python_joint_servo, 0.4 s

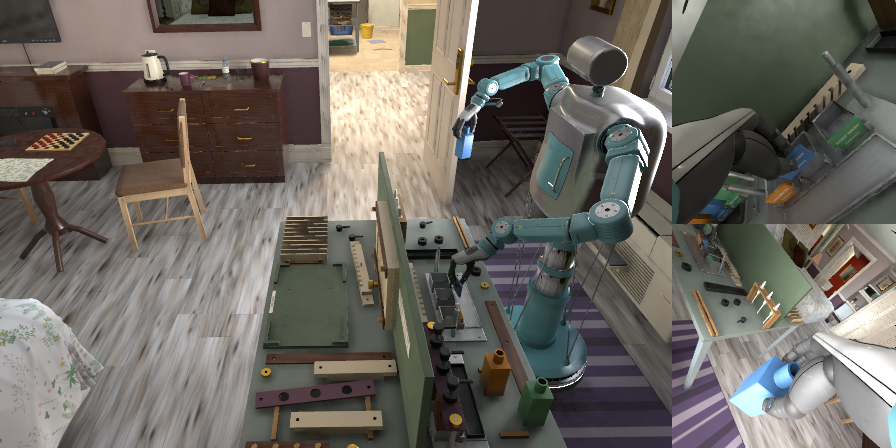R joints 66 109 -73 126 98 -40 -10, 334 -420 274, 0 0 -100, 91 42 0, 47, tips 15 15 125, 21 78 125, 4 78 125. L joints 55 59 -81 95 20 -46 64, 525 367 87, 12 16 -98, -99 -2 -12, 1, tips 15 -38 125, 21 -54 125, 4 -54 126. Torso joints 421. Base. Camera 919 1518 1050, 0 -84 -54, -100 1 -2
right.servo_j([1.145, 1.905, -1.282, 2.201, 1.708, -0.706, -0.180])
right.gripper.move(0.047)
right.move_thumb(0.015, 0.015, 0.125)
right.move_index(0.021, 0.078, 0.125)
right.move_middle(0.004, 0.078, 0.125)
left.servo_j([0.963, 1.037, -1.422, 1.652, 0.355, -0.801, 1.123])
left.gripper.move(0.001)
left.move_thumb(0.015, -0.038, 0.125)
left.move_index(0.021, -0.054, 0.125)
left.move_middle(0.004, -0.054, 0.126)
torso.move(0.421)
base.move(0.000, 0.000, 0.000)

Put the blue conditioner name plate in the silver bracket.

right.gripper.move(0.033)
right.move_thumb(0.016, 0.028, 0.123)
right.move_index(0.021, 0.070, 0.124)
right.move_middle(0.004, 0.073, 0.124)
left.servo_j([0.925, 1.008, -1.427, 1.599, 0.263, -0.734, 1.128])
left.gripper.move(0.000)
left.move_thumb(0.016, -0.046, 0.123)
left.move_index(0.021, -0.050, 0.124)
left.move_middle(0.004, -0.051, 0.125)
